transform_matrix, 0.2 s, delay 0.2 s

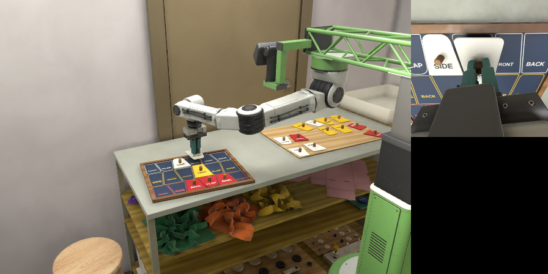R 632 461 59, 0 0 -100, 6 -100 0, 12. Base. Camera -736 1030 762, 84 -38 -39, -42 -91 -3
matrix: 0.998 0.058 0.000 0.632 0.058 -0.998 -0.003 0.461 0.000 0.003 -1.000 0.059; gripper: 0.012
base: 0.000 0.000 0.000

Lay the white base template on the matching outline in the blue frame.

matrix: 0.998 0.058 0.001 0.631 0.058 -0.998 0.002 0.474 0.001 -0.002 -1.000 0.051; gripper: 0.000
